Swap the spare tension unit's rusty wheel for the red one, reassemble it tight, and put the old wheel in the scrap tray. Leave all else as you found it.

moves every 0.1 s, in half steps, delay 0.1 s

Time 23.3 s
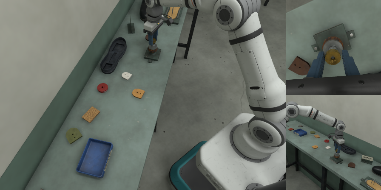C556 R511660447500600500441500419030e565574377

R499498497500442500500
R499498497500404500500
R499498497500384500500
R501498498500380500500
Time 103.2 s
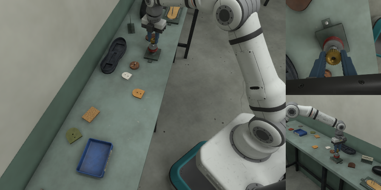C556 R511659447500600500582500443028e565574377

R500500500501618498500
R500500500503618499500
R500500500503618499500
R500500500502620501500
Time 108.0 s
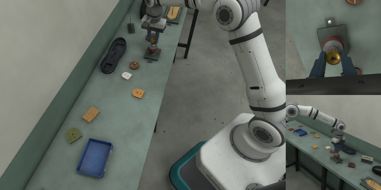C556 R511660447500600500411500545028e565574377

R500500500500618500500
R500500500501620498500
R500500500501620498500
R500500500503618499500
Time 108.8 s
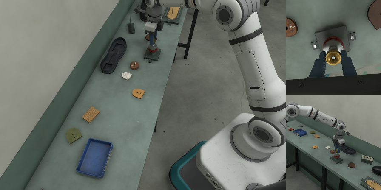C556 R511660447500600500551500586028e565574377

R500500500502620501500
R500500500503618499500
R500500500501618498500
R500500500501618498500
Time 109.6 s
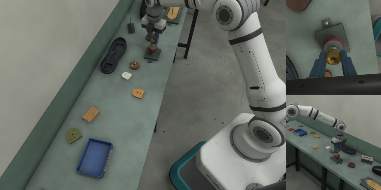C556 R511660447500600500582500442028e565574377

R500500500500618500500
R500500500500620500500
R500500500500620500500
R500500500503620499500
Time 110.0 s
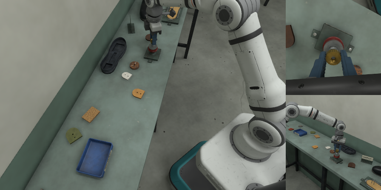C556 R511660447500600500513500401028e565574377

R500500500503618499500
R500500500500610500500
R500500500500574500500
hold
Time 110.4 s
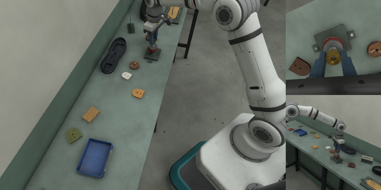C556 R511660447500600499440499420028e565574377

hold
hold
R500500500500488500510
R500500500500472500508
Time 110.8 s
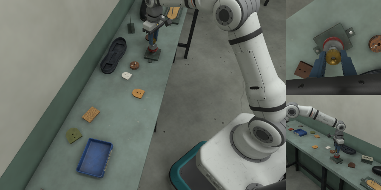C556 R511660447500600499435500424028e565574377

R500500500500438500500
R500500500500404500500
R500500500500386500500
R500498500500382500500
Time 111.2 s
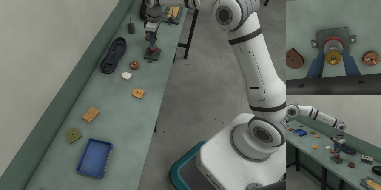C556 R511660447500600500479500402036e565574377

R500498500499382502500
R500500500497380501500
R500500500498382499500
R500500500500382500500
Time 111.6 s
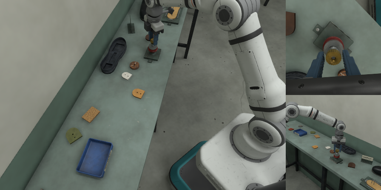C556 R511660447500600500558500418036e565574377

R501498498500382500500
R503498499499380502500
R500500500498380499500
R500500500498382499500
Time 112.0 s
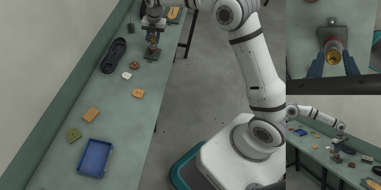C556 R511660447500600500599500487036e565574377

R500500500500382500500
R500500500499382502500
R500500500500382500500
R500500500498380499500
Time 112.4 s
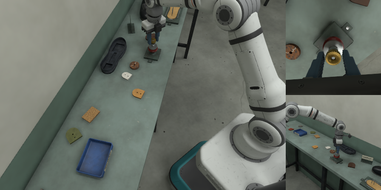C556 R511660447500600500578500563036e565574377

R500500500498380499500
R500498500500382500500
R500500500500382500500
R501498498500382500500
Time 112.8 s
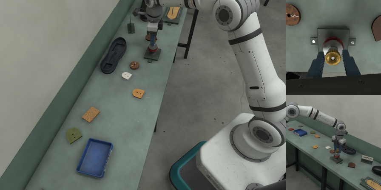C556 R511660447500600500516500599036e565574377

R500500500498380499500
R500500500497382501500
R500500500499382502500
R502500501499382502500
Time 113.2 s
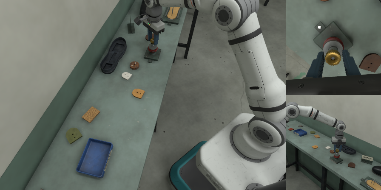C556 R511660447500600500439501579036e565574377

R501498498500380500500
R500500500500380500500
R500500500500382500500
R500498500500392500484
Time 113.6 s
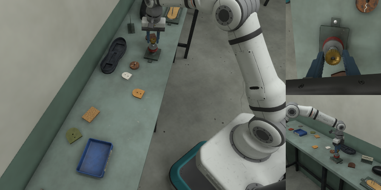C556 R511660447500600500400500498036e565574377

hold
R500498500500496500500
R500500500500556500500
R500500500500596500500
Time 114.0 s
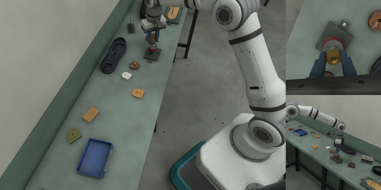C556 R511660447500600500405500469028e565574377

R500500500500614500500
R500500500502618501500
R500500500502618501500
R500500500500620500500
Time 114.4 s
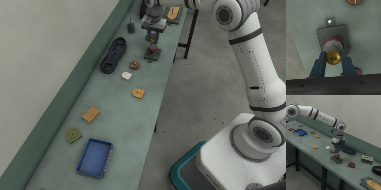C556 R511660447500600500406500535028e565574377

R500500500500620500500
R498500499501620498500
R498500499501618498500
R498500499503618499500
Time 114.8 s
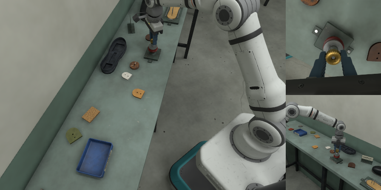C556 R511660447500600499472501596028e565574377

R498500499502618501500
R498500499502618501500
R500500500502620501500
R500500500503620499500
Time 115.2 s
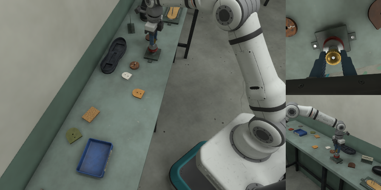C556 R511660447500600499551500586028e565574377

R499500502503620499500
R499500502501618498500
R499500502501618498500
R499500502503618499500
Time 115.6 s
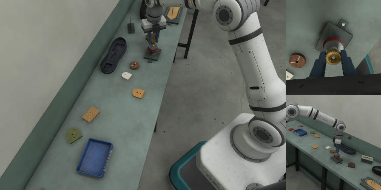C556 R511660447500600499598500521028e565574377

R499500502503620499500
R499500502503620499500
R500500500501618498500
R500500500501618498500
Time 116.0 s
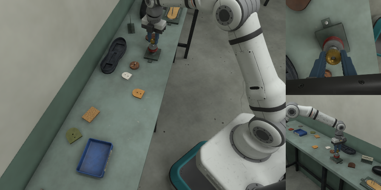C556 R511660447500600500582500442028e565574377

R500500500501618498500
R500500500501620498500
R500500500501620498500
R500500500501618498500
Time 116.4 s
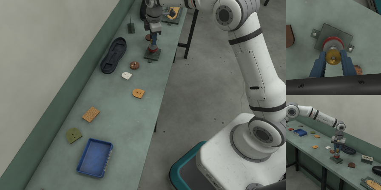C556 R511660447500600500513500401028e565574377

R500500500503618499500
R500500500503612499500
R500500500500574500500
hold
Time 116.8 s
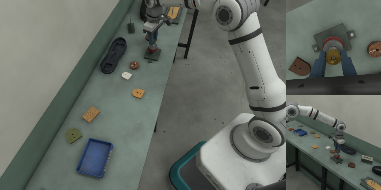C556 R511660447500600499440500420028e565574377

hold
R500500500501500498500
hold
hold
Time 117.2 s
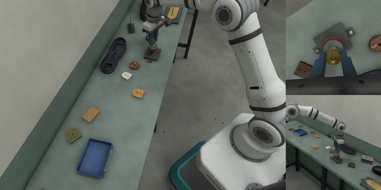C556 R511660447500600499435500424028e565574377

hold
R500500500500490500510
R500500500500472500508
R500500500500436500500
R501500498500404500500
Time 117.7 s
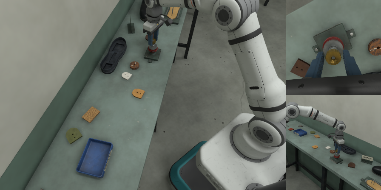C556 R511660447500600499445500416038e565574378

R501500498500386500500
R500498500500382500500
R500498500499382502500
R502498501499382502500
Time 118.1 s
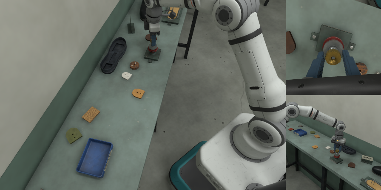C556 R511660447500600500520500402036e565574377

R502500501498382499500
R500500500498382499500
R498500499498380499500
R500500500499380502500
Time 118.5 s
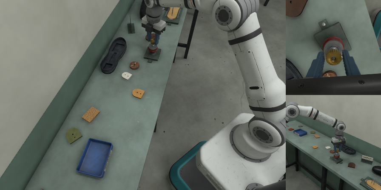C556 R511660447500600499585499448036e565574377

R501500498500382500500
R500500500500382500500
R500498500500382500500
R502498501497382501500
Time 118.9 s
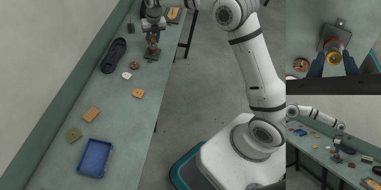C556 R511660447500600500596500527036e565574377

R503500499498382499500
R500500500500380500500
R498500499500380500500
R500498500500382500500
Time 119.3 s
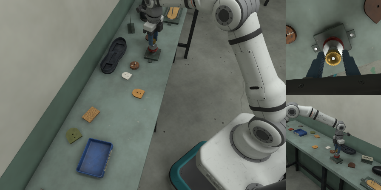C556 R511660447500600500545500589036e565574377

R500500500498382499500
R500500500498382499500
R500500500499380502500
R500500500499380502500
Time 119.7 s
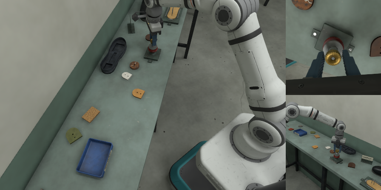C556 R511660447501600500466501594036e565574378

R503498499500382500500
R501500498500382500500
R500500500500382500500
R500498500498380499500
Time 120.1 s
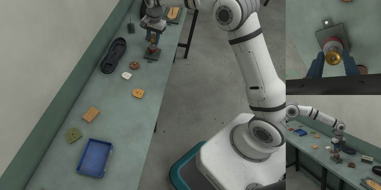C556 R511660447500600500408500539036e565574377

R500498500498380499500
R500500500499390502481
hold
R500500500500496500500
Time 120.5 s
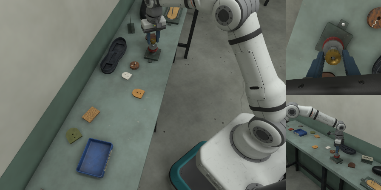C556 R511660447500600500407500463032e565574377

R500498500501556498500
R500498500500592500500
R500500500502610501500
R500500500501612498500
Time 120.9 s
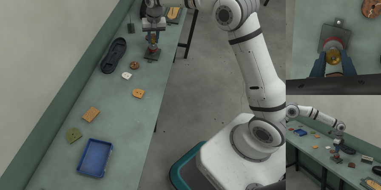C556 R511660447500600499400500503028e565574377

R500500500501614498500
R500500500500614500500
R500500500501614498500
R498500499501612498500
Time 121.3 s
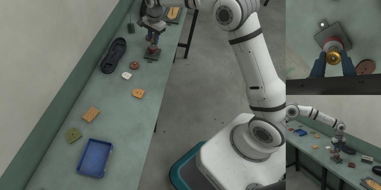C556 R511660447500600499432500573028e565574377

R498500499503612499500
R498500499502614501500
R498500499500614500500
R498500499500614500500
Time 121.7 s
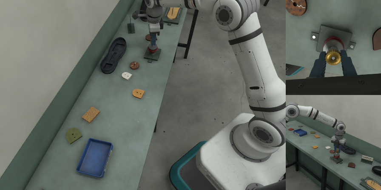C556 R511660447500600500503500600028e565574377

R498500499502614501500
R500500500502614501500
R499500502503612499500
R499500502501612498500
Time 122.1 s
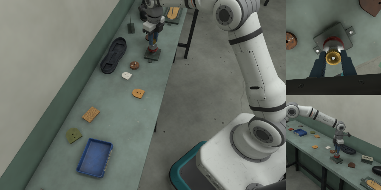C556 R511660447500600499573500568028e565574377

R499500502503614499500
R499500502503610499500
R499500502503590499500
R499500502501568498500
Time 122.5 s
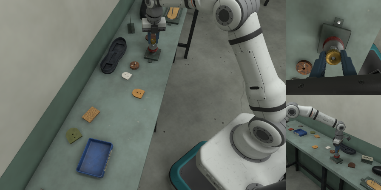C556 R511661447500600499600500499028e565574377

R499500502501556498500
R500498500501554498500
R500498500501554498500
R500498500501554498500
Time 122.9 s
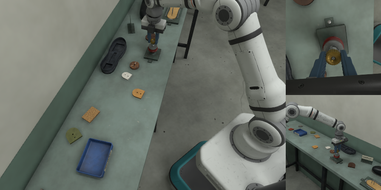C556 R511661447500600499592500460028e565574377

R500498500501554498500
R500498500501554498500
R500498500500554500500
R500498500500552500500
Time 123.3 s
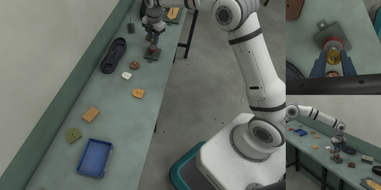C556 R511661447500600500571499430028e565574377

R500498500500540500500
R500500500500494500500
hold
hold
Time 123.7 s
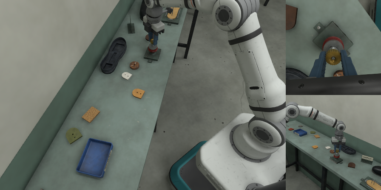C556 R511661447500600500559500419028e565574377

hold
hold
R500500500500498500516
hold
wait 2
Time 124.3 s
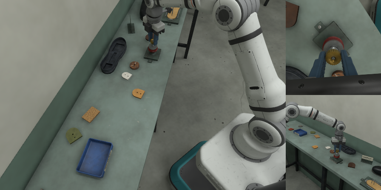C556 R511661447500600500563500422029e565574377

hold
hold
R500498500
R500488500
R501476498
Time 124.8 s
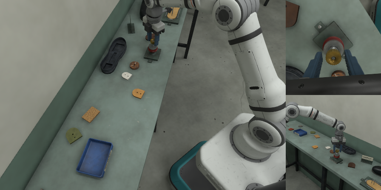C556 R511660447500600500563500423044e565574377

R497464497500496500500
R491460491500490500522
R481470483500482500500
R474486475500474500500
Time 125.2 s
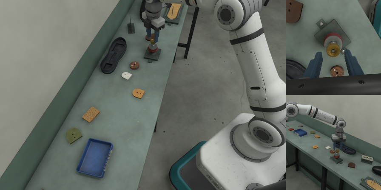C556 R510655446500600500566500425044e566573376

R468498468500468500500
R465500467500464500500
R463500466500464500500
R463500466500464500500
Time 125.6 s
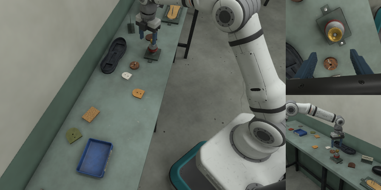C556 R503653440500600500582500442066e563572373

R463500466498464499500
R464498464497462501500
R463498466499462502500
R463500466500462500500
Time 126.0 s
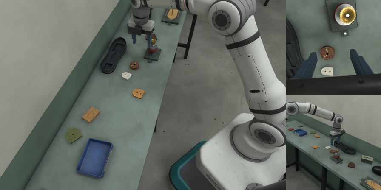C556 R497653434500600499593499462066e560572370

R465504467500464500500
R466514467500464500500
R475536473499464502500
R480558480500466500500
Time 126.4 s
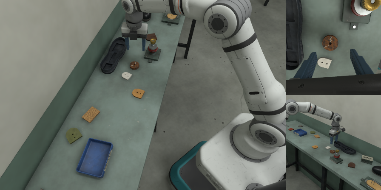C556 R489655426500600500600500490066e556573368

R489574491500472500500
R495576496500480500500
R499560497499486502500
R501538498500492500500
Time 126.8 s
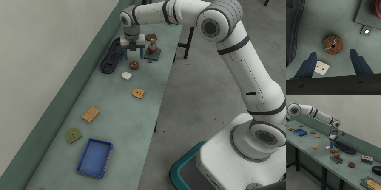C556 R487667425500600500600500507066e553576369

R501518498500496500500
hold
hold
R502498501
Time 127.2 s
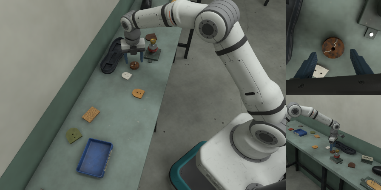C556 R487673424500600499599500511066e552578369

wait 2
R500510500500500500497
R500522500
R500534500
R500536500
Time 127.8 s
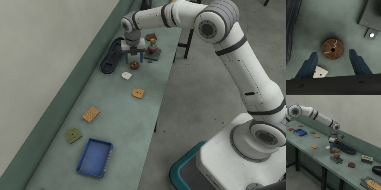C556 R487675424500600499599500511063e551578370

R500530500
R500520500
R500510500
R500504500
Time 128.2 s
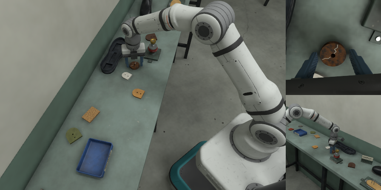C556 R487681425500600499599500511063e550581371

hold
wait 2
R499500502500500500484
hold
hold
